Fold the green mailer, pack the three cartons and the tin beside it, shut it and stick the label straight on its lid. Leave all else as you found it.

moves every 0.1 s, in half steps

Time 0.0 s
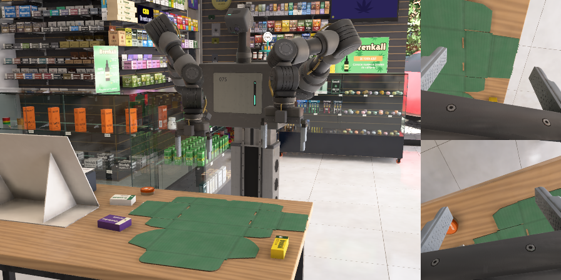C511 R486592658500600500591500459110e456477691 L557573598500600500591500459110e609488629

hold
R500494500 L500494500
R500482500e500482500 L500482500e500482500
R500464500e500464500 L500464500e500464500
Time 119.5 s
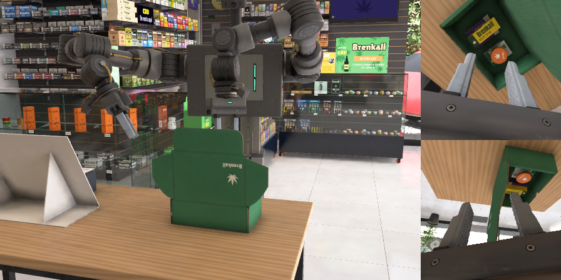C511 R447558572551584482506517598050e387497642 L512561581501599485408495460040e569471595

R536528460522546459500 L478404476512432504500e473432545
R535536461517536465500 L474414465512432504500e465450541
R524528473510522477500 L467432452512432504500e450474535
L461454439511434506500
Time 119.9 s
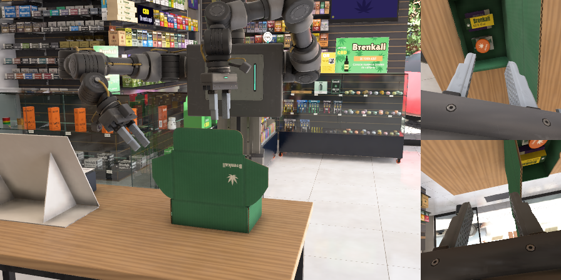C511 R453563565564573478532501595050e387508641 L508546576503600493433497426040e562461603

R502500497 L456492433509442505500
L455522435506454505500
R500500500 L469526456503474502500
L487514480500490503500
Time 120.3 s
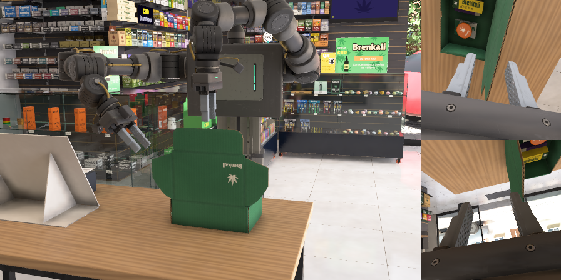C511 R453564564565572477534500594050e387508641 L499545563501600500465501406040e547469604

hold
hold
L503498500
hold
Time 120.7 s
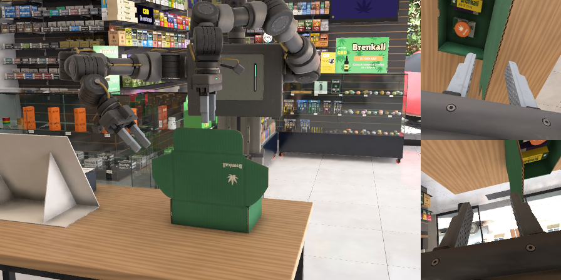C511 R453564565565572476534500594050e387508641 L499545563500600500466500406040e548470604

hold
hold
hold
R506498499
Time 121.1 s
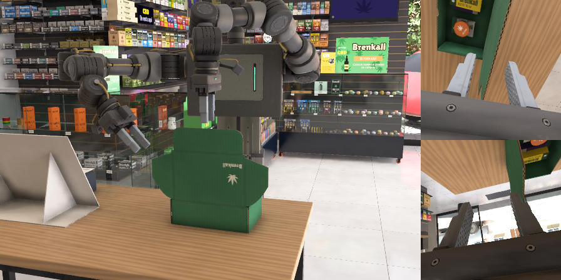C511 R453564564565572477534500594050e387508641 L498546563500600500466500406040e548470604

R504498498
hold
hold
hold
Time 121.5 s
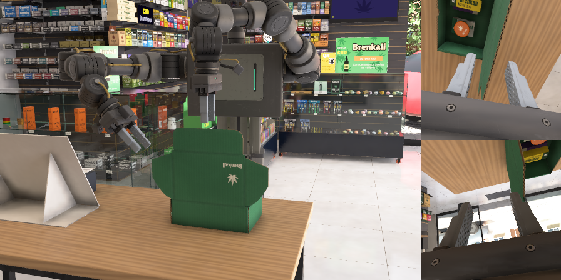C511 R453564564565572477534500594050e387508641 L498545563500600500466500406040e548470604

hold
L502540501
L502580504
L502604504
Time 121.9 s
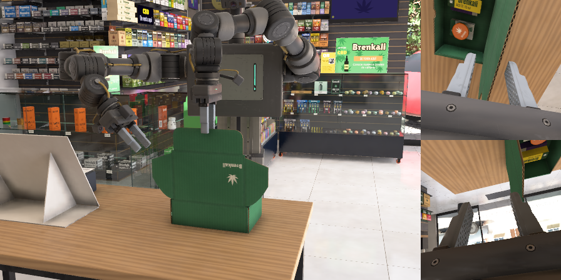C511 R454564564565572476534500594050e387508641 L499555563500600500466500406040e549474601

L500596503
L499576502
R502504501 L499554504500500500460
R504530505498500499500 L500528503
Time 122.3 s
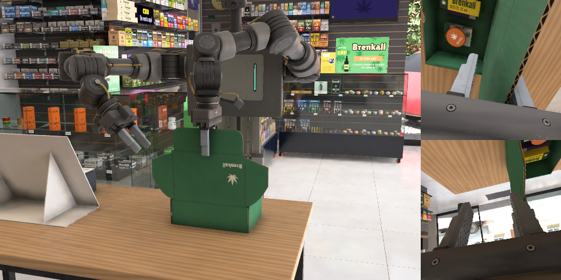C511 R454565564565572476534500594050e387508641 L499569564500600500466500406028e550483597

R508562506
R509580505498500493500 L500502500
R512576507495500486500e493554512
R518550532e482538529
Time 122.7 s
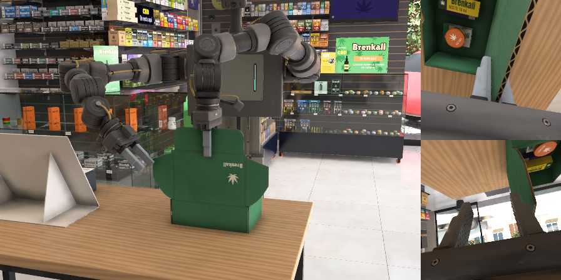C511 R455578565568569475534500594050e387517641 L499570563500600500466500406003e550484596

R527518556e476520534
R530500559e478506531
R529498548
R534498534
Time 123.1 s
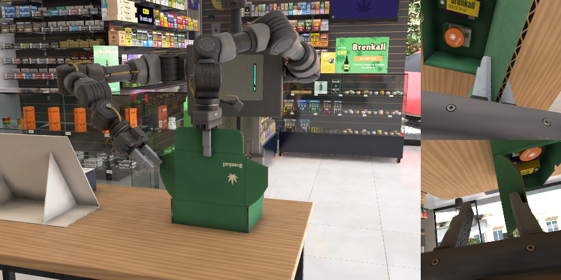C511 R461580576569567474535500594049e383520647 L499570564500600500464500407003e550484596

R543498526
R552500518
R555500507
R558500494
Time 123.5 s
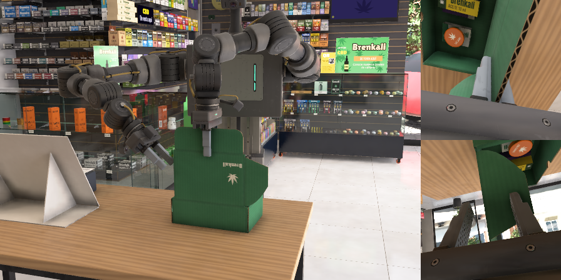C511 R470580579570567474534500594049e384521646 L499570564500600500464500407003e550484596

R556500483500500500481
R552500475
R543500470500500500460
R527498475501500498465
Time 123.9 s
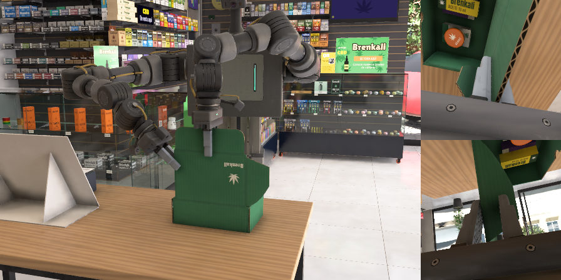C511 R478580574569568474535500594022e390522639 L499570564500600500465500406003e550484596

R518498486
R509500492
R504498488
hold
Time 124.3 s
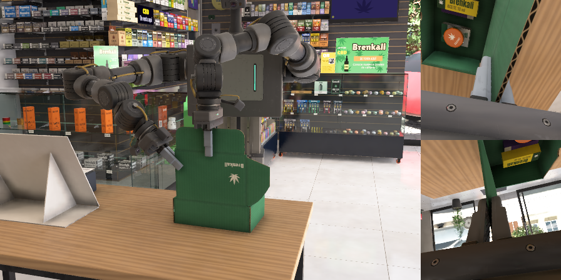C511 R479580572570567476534499594005e391522637 L500570563501600500465500406003e550484596

hold
hold
hold
L492498504500498500540
L499494502500498503540
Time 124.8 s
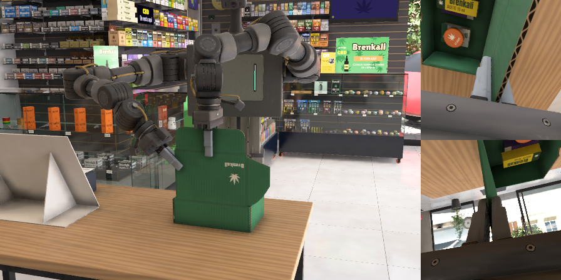C511 R479580572570567476533499594005e392522636 L500570563501600500465500406004e550484596

L531492489504500511540e560486478
R501500498 L575488472507500521532e621484457
L599488463511500529500e652492453
L601488464511500531500
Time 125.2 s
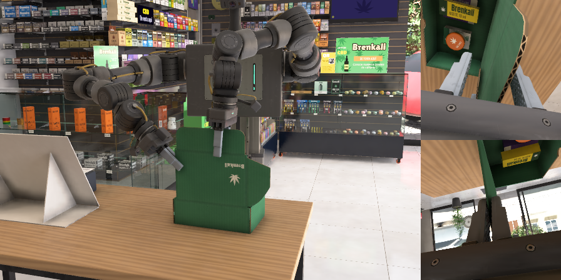C511 R480580571570567475534499594005e392523636 L510568559489599504465500406050e569482590

L590490469514500534500
L579490470513500535500
L570492471515500537500
L568492467513500538500
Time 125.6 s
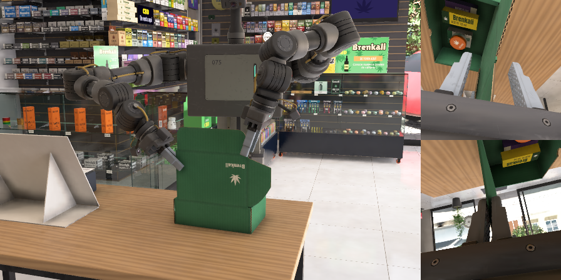C511 R480580571570567475534499594005e392523636 L526566553466593513465500406050e596486586

L557494456515500539500
L541498441515500539500
L518506425515500537500
L501516417513500538500
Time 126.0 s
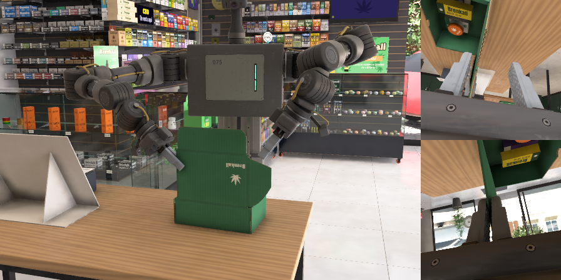C511 R480580571570567475534500594005e392523636 L535566542443579522465500406050e605496585

L490532431513500538500
L491550455513500538500
L492566484513500538500
L495570504513498535500
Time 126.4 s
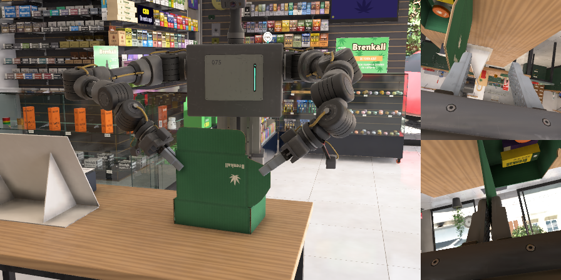C511 R480580571570567475534499594005e392523636 L534574532425560529464500407050e595514583

L501550528509498525500
L510522549
L516500558500500503500
L518496559
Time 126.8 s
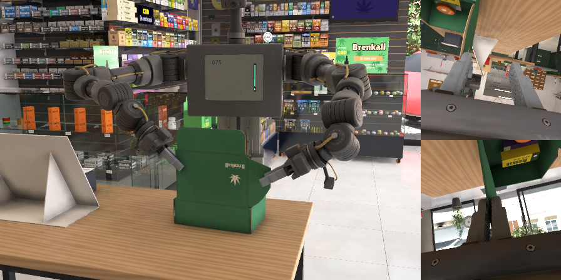C511 R480580571570567475534499594005e392523636 L535581539419550530465500406050e606521585

L512498553
L507498546
L497500546
R498498496497506500500 L485498549
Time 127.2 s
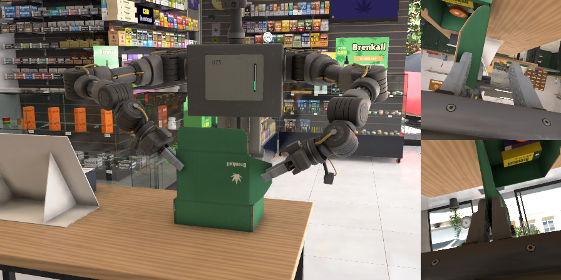C511 R480580571571567477532499595005e392522636 L537581549419550530465500406050e619523588

L473498548
L463498542e514510505
L453500532e497506500
L446500524500500500480
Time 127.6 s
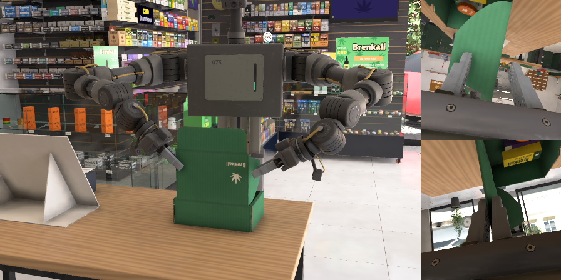C511 R480580571570567476533500594005e392523636 L531580556419550530465500406050e622525589

L445500516
L448500508500500500460
L464500500500500500460
L480500500
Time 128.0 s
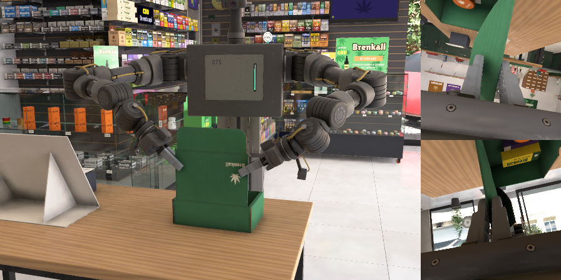C511 R480580571570567476533500594005e392522636 L521581558419551530465500406014e618526588

L489500494
L492500491
hold
hold
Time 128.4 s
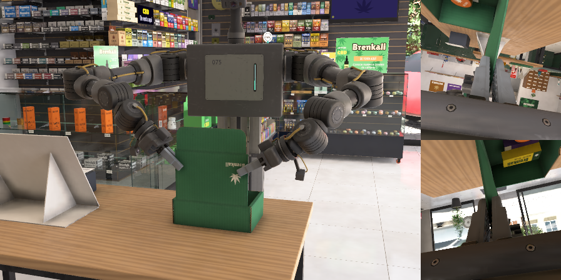C511 R480580571570567475534500594005e392522636 L520581557419550531465500407006e615526587

L496500499
hold
hold
R504500498498502499540
R504500498498502499540
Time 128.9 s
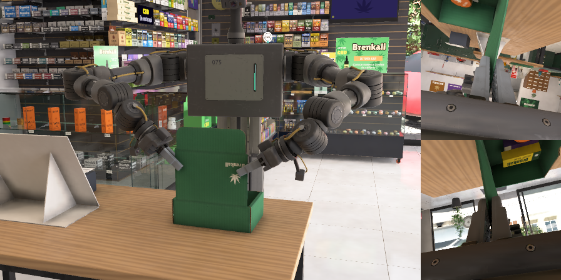C511 R480580571570567475534500594005e392523636 L520581557419550531464500407006e615525587

R504498498500502500540
R503500500500502500532
hold
hold
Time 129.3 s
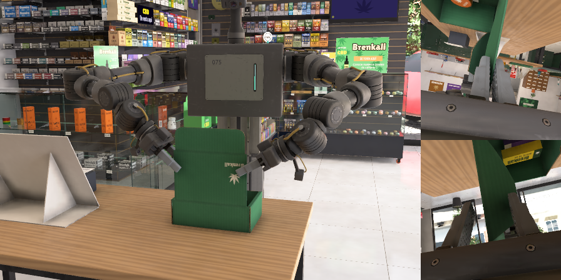C511 R480580571570567475534500594045e392523636 L519581557419550530465500406006e615526587

hold
hold
R500500503
R498500506
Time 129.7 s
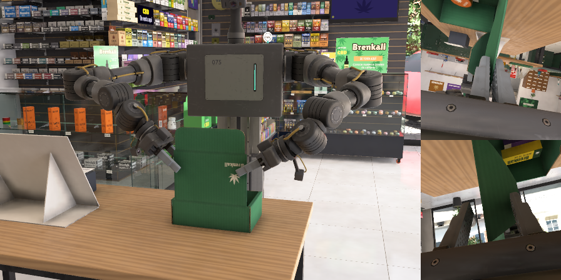C511 R480580571570567474535500594050e392523636 L519581557419550530465500406006e615526587

R493500515
R486500527e480492523
R475500536
R463498535
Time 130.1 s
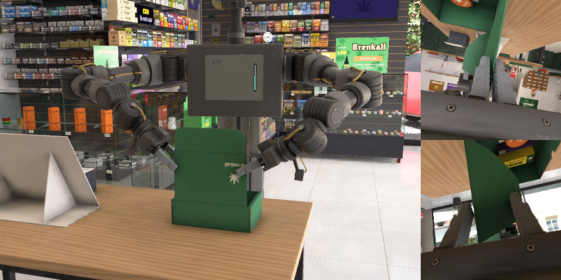C511 R477580577570567474535500594050e388522640 L519581557419550530465500406006e615526587

R451498528
R446500524
R449480514504500511520
R457440500511498529500
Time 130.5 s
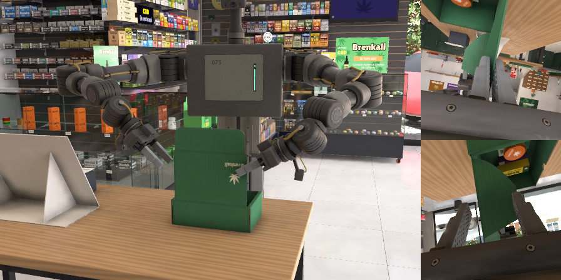C511 R466578580567570475535500594062e383520648 L519581557419550530465500406006e615526587

R467406484513500543500
R474400475511502551500
R482416468505506552500e563384438
R488430460497508553500e576392438
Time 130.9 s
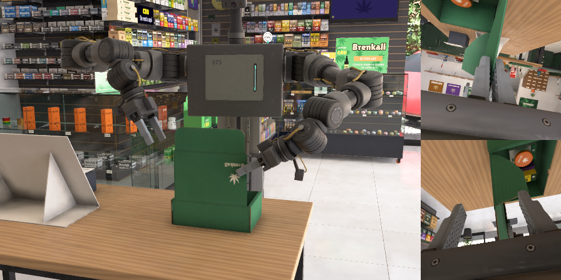C511 R461560575540589479536506593070e391499638 L519581557419550530465500406006e615526587

R494444452487510556500e584404441
R502454448480510555500e594404447
R510458445477510553500e607398454
R517460445476510550500e620396459
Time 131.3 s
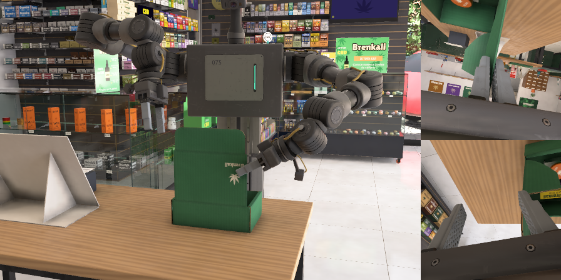C511 R462551565505594465535531588070e408480627 L519581557419550530465500406006e615526587

R530466448480510543500e629410464
R548474451483508532500e631438465
R570484453487506523500e627468464
R591492457492502514500e628482465
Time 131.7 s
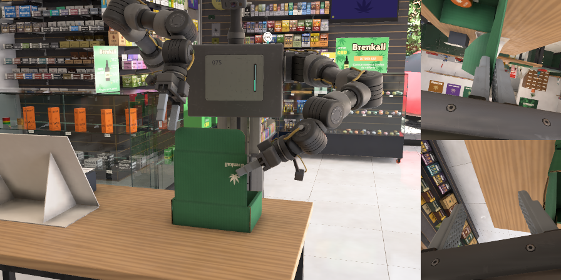C511 R470547557486589456532546583070e433467620 L519581557419550530465500406006e615526587

R605498460494500508500e629486474
R612500463495500504500e626496478
R616502468e619512481
R618502475e618520485
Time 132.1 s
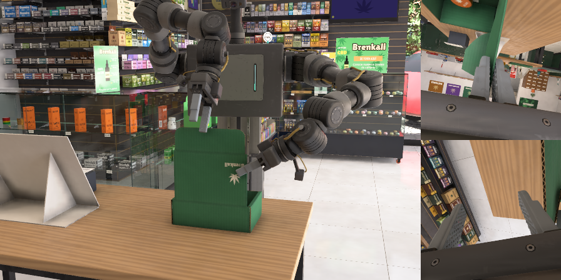C511 R495547548482587454531549581070e458467615 L519581557419550530465500406006e615526587

R592504485
R552502495
hold
hold
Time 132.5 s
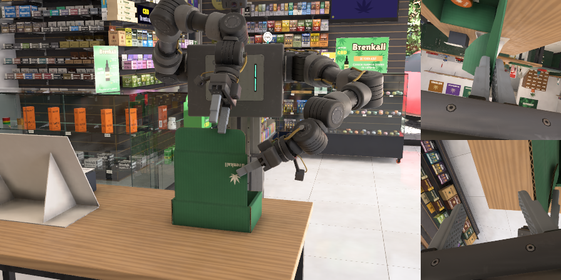C511 R505547547482587454531549581070e470469614 L520581557419550530465500406006e615526587

hold
hold
hold
R516500538 L505502514485500506500
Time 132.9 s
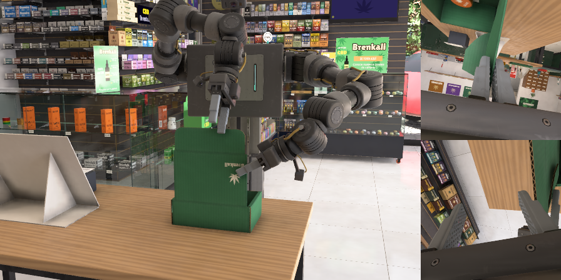C511 R504547548483587454531549581070e470469614 L519581557419550530465499406006e615526587

R528504578e510464520 L509504525471500511500
R537514602e518462522 L513506533465500513500
R539526603499500502500e522478514 L514506531467500513500
R538542595e524502501 L513508525467500513500
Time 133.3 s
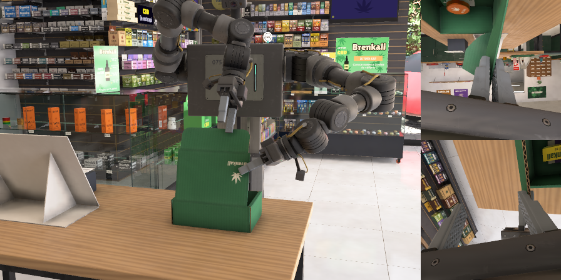C511 R510550564482586453530551581069e472464618 L521581562415549520465477409006e626530591

R532556583e531514496 L508510522467500513500
R530574576504500498500e534532489 L508512522466498514500
R527592569507500498500e536546483 L510514526465498516500
R521602554507500498500 L512516527465500516500
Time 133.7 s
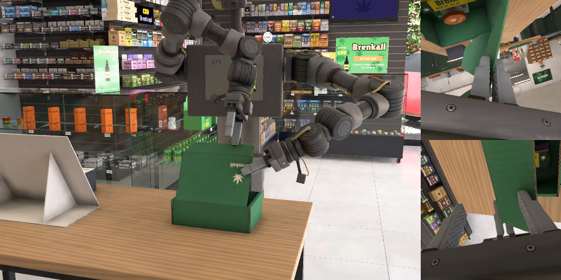C511 R517565581483587454531549582069e479468616 L523584568410544507469450419006e636534597

R516606538507500498500 L510516526465500516500
R510604526 L509518525465500516500
R508598516506500499500 L507520523466500514500
R502586507506500499500 L508520522466500514500
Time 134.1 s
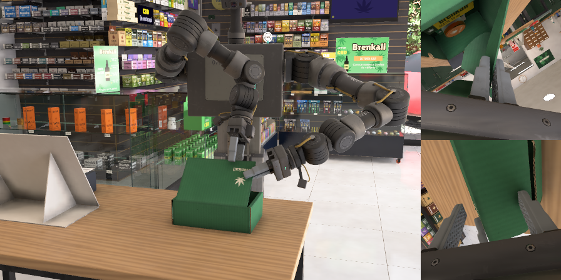C511 R519584586484589457531545583069e484482611 L525588572407536496475428435006e642541603

R496572495504500498500e493566479 L507520521469500514500
R493558487504500498500 L507520518472502514500
R492548484504500498500 L505520516473502512500
R494536488506502499500 L503518515477502510500
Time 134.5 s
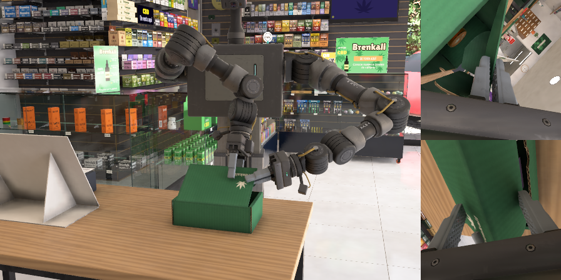C511 R519594585486591460532542585070e482492608 L526592575404528490481416450006e645548609

R496526492 L505516514481502508500
R498520499507500498500 L503516512483502509500e500516510
R500514500511500496500 L504518511484502508500e498516509
R501508508522500492500 L503516510487504507500
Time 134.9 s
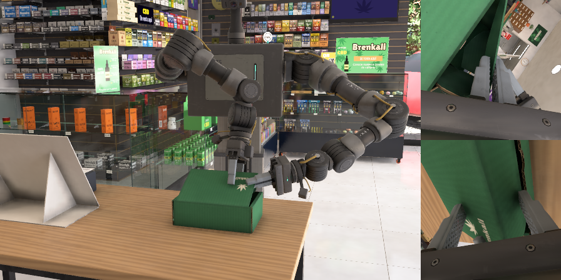C511 R519598585488594467533535588071e480496607 L527595577403521486486408463006e646551611

R503500512529500489500 L501512508491504505520
R503498510522500492500 L501510506
R502498504511500496500 L502510504
L509506505
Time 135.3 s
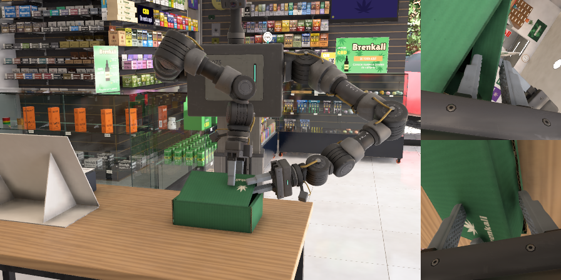C511 R519598587492597479534523591070e475496606 L528597578403519487487407466026e645553612

L520502503
L542500492
R500502500 L562500479
L582500470
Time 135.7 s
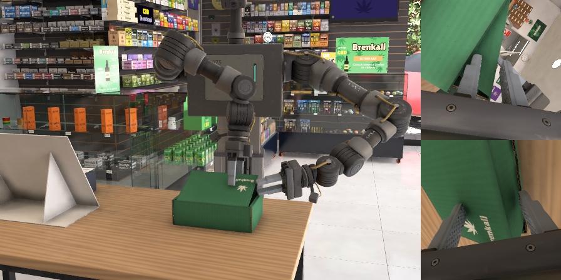C511 R519598587492597479534523591070e475496606 L537597575403518487487407466026e650551615

R502502501503500500510 L584500466
R504508511511500496500 L558500477
R508514522522500492500 L525500491
R507520521523500490500
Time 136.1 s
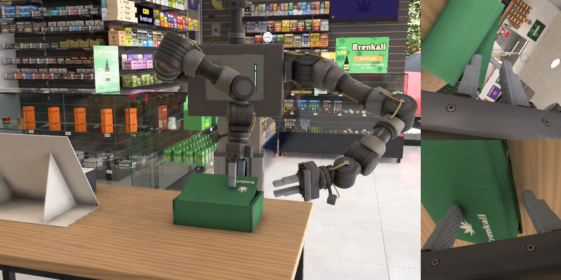C511 R520599589495599487535514593080e473498606 L547597572403518487487407466026e655548618

R503522512523500490500
R499522507519500492500
R499520504516500495500
R499520502510500497500
